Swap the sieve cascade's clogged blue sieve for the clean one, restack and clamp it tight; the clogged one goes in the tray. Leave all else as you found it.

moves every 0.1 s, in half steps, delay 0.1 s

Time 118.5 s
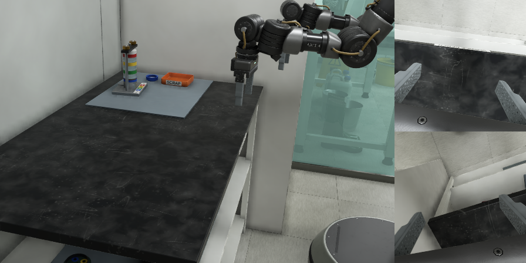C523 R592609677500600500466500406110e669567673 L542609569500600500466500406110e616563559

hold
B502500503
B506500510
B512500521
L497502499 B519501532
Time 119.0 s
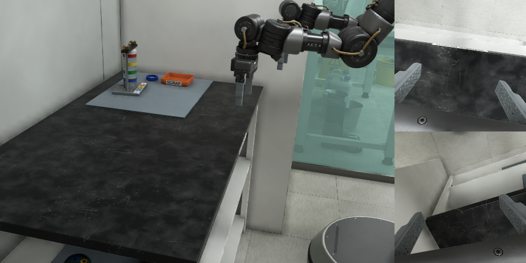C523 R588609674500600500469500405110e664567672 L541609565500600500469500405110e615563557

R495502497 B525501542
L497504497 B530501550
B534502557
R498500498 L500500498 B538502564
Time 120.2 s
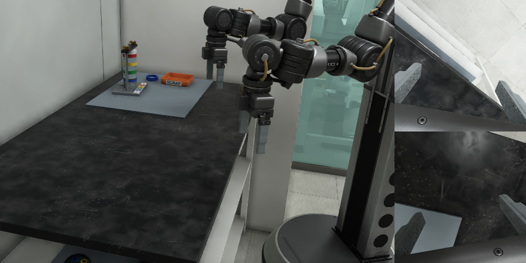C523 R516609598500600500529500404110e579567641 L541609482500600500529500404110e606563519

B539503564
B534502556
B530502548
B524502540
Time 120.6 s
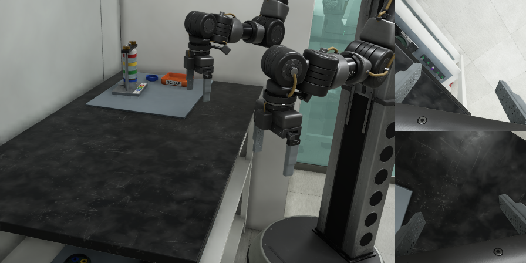C523 R505609572500600500544500410110e563567627 L548609461500600500544500410110e608563510

R503498504 L501496503 B518501531
B512501519
R501498506 B506501511
R501498506 L500498504
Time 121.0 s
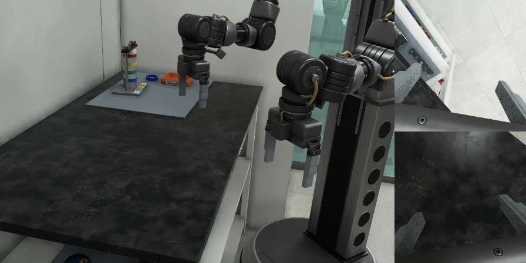C523 R501609558500600500551500414110e553567615 L554609451500600500551500414110e609563503

hold
hold
hold
hold
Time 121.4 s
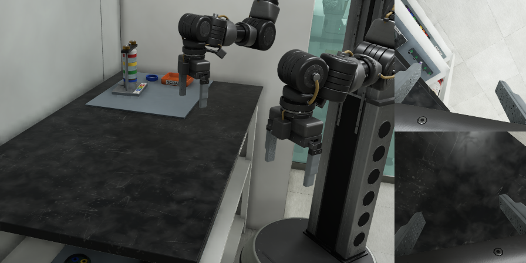C523 R502609559500600500552500414110e553567616 L554609452500600500551500414110e609563503

hold
hold
hold
E497500
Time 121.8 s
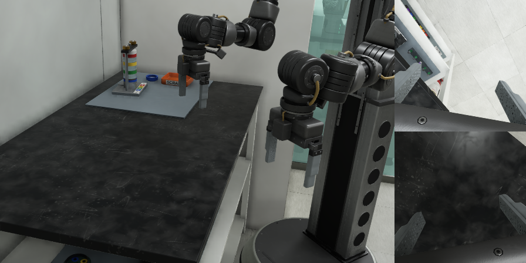C523 R502609558500600500552500414110e553567615 L554609451500600500552500414110e609563503

E480501
E450503
E416505
E391507
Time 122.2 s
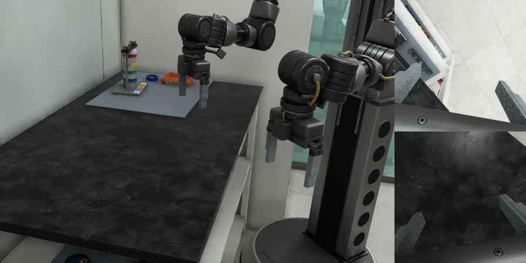C523 R502609558500600500552500414110e553567615 L554609451500600500552500414110e609563503

E382507
E391507
E416505
E450503
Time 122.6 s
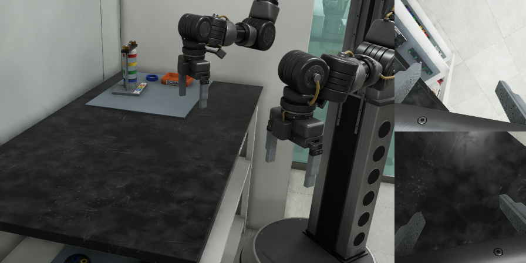C523 R502609558500600500552500414110e553567615 L554609451500600500552500414110e609563503

hold
hold
hold
hold
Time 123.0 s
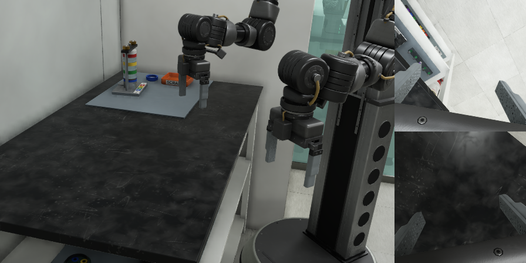C523 R502609558500600500552500414110e553567615 L554609451500600500552500414110e609563503

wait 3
R491498497501496504500
R474492490500488512500
R452484479499478520500
R432476468499468531500
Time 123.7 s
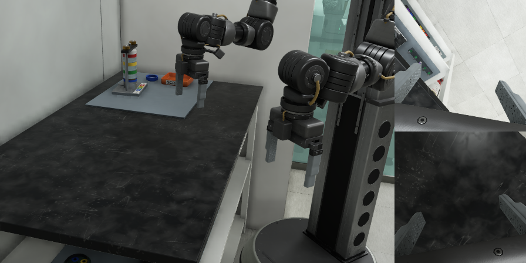C523 R498608557494600500557503418110e551567616 L554609451500600500552500414110e609563503

R414466457498458539500
R403456451499448547500
R396450444502436550500
R398448445506428552500e402450522
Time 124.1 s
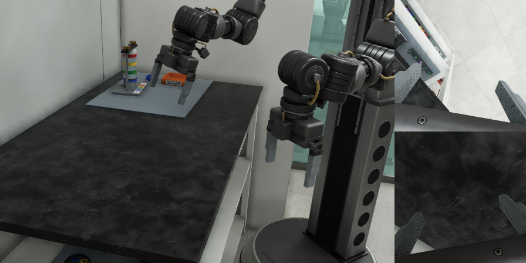C523 R480600548466594493577523440110e539562617 L554609451500600500552500414110e609563503

R399450451512420551500e391436529
R404460469521416545500e388424536
R408474496528414536500e391414542
R412488534534418525500e397402551
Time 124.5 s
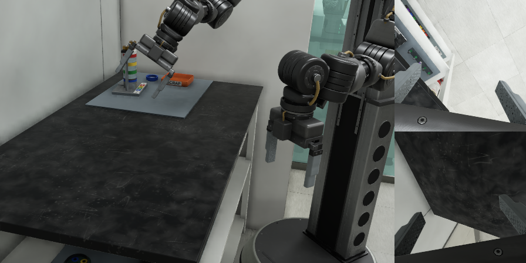C523 R457591539444579475581558501110e511545625 L554609451500600500552500414110e609563503

R413500577539428514500e404394560
R415506615537446504500e417392566
R414506647533464493500e430392572
R420500673528482485500e445394576
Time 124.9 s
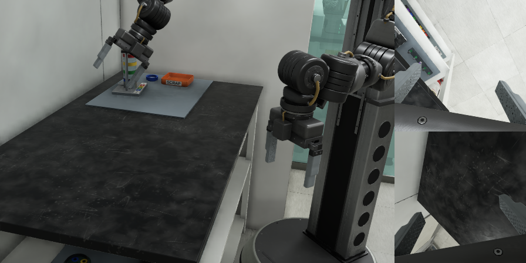C523 R439592560451583474568555548110e494523638 L554609451500600500552500414110e609563503

R426492698525494480500e456396580
R442484712522504474500e470402582
R457476726520514471500e483408584
R477468724515522469500e492416580
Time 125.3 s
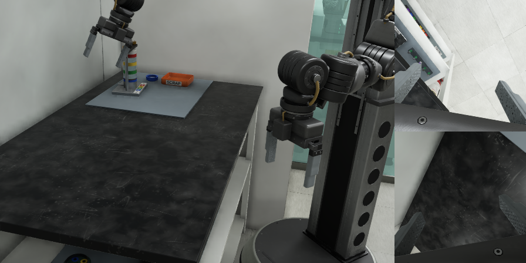C523 R427590598463592487575537555110e488507652 L554609451500600500552500414110e609563503

R496464717511526470500e500424579
R514462700507530470500e508436574
R526462678506532473500e512448565
R534464653502530475500e515456558
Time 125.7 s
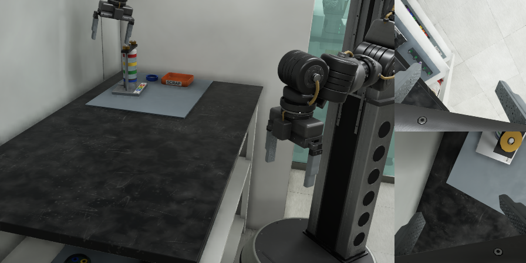C523 R427582643482598499590516540110e488491669 L554609451500600500552500414110e609563503

R536470624501528478500e516464548
R533474596499524482500e514474536 Le500500500
R530480572498520486500e513480528
R521486545499514492500
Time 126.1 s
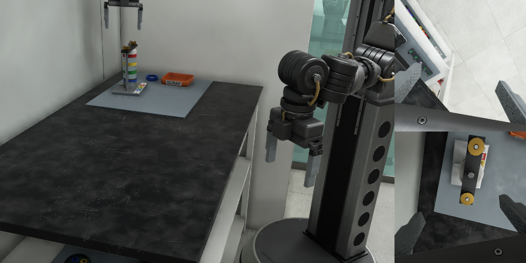C523 R435575669498600500598502520110e491482682 L554609451500600500552500414110e609562503

R514496526499508496500
R505496507500502498500
R500500502
hold
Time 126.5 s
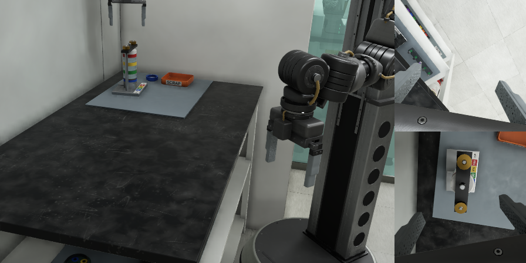C523 R436575673500600500599500517110e492482683 L554609451500600500552500414110e609562503

hold
hold
R500504500e500506498 L500504500e500508500
R500518498e500518498 L500520500e500522500
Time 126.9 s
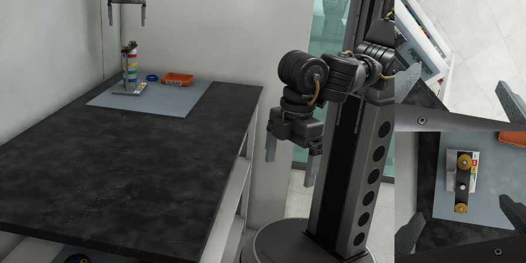C523 R436575673500600500599500517110e492482683 L554609451500600500552500414110e609562503

R500536498e500534500 L500536500e500536500
R500544498e500544500 L500544500e500542500
R500544500e500544500 L500544500e500542500
R500534500e500536500 L500534500e498538500
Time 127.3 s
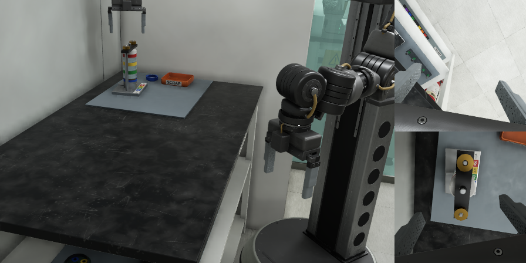C523 R436583672500600500599500517110e492488683 L554617451500600500552500414110e609569503

R500518500 L502518500e498524500
hold
R502498500
hold
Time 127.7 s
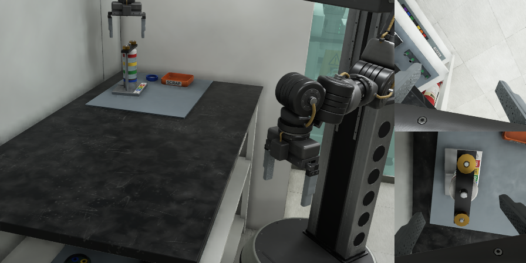C523 R436586673500600500599500517110e492493683 L554620451500600500552500414110e609574503

hold
hold
R500500498500524500460
R499502494500550500460
R500502490500576500460
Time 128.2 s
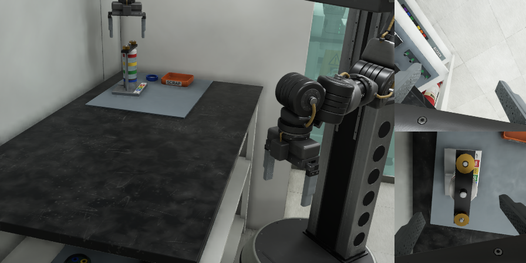C523 R436586672500600500599500511110e492493683 L554620451500600500552500414110e609574503

R500502486500592500460
R500504486500600500460
R498504486500600500465
R500504486500602500500
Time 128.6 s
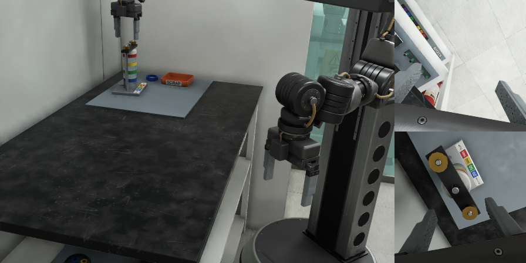C523 R436587670500600500582500443063e492497682 L554620451500600500552500414110e609574503

R499504484500602500500
R499502484500602500500e496500490
R500502486500602500500e494496491
R500502486500602500500e494502491
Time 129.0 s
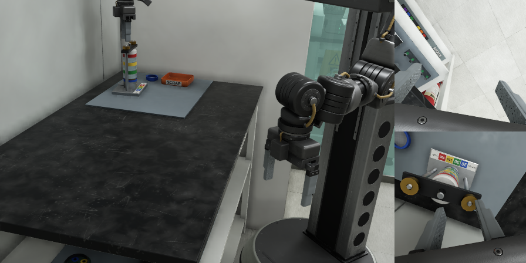C523 R436588667500600500531500405044e491499681 L554620451500600500552500414110e609574503

R500504486500598500500e499504492
R500502488500584500500e499504494
R500502490498564500500e498506498
R499500496498536500500
